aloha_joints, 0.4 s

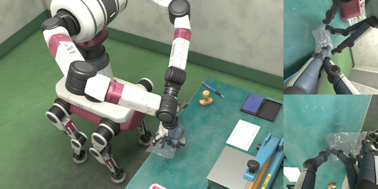R joints 109 37 60 64 -67 -65 -165, 686 -305 46, 1 12 -99, -99 -10 -2, 0, tips 0 -8 147, 23 86 141, 0 8 149, -23 80 144. L joints 91 -2 71 66 -58 -12 114, 596 -263 45, 15 -84 -53, -35 -54 76, 0, tips 0 -20 143, 23 -9 156, 0 -33 158, -23 -10 155. Torso joints 146. Camera 1226 -1113 1268, -46 56 -69, 83 54 -12
[1.583, -0.039, 1.231, 1.157, -1.015, -0.216, 1.982, 0.00, 0.000, -0.020, 0.143, 0.023, -0.009, 0.156, 0.000, -0.033, 0.158, -0.023, -0.010, 0.155, 1.894, 0.639, 1.052, 1.124, -1.171, -1.140, -2.883, 0.00, 0.000, -0.008, 0.147, 0.023, 0.086, 0.141, 0.000, 0.008, 0.149, -0.023, 0.080, 0.144, 0.146]

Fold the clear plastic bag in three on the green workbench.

[1.585, -0.036, 1.220, 1.169, -1.044, -0.200, 1.935, 0.00, 0.000, -0.036, 0.131, 0.023, -0.009, 0.155, 0.000, -0.011, 0.156, -0.023, -0.010, 0.155, 1.969, 0.734, 0.994, 1.358, -1.303, -0.992, -2.732, 0.00, 0.000, 0.003, 0.142, 0.023, 0.081, 0.143, 0.000, -0.008, 0.142, -0.023, 0.077, 0.145, 0.146]
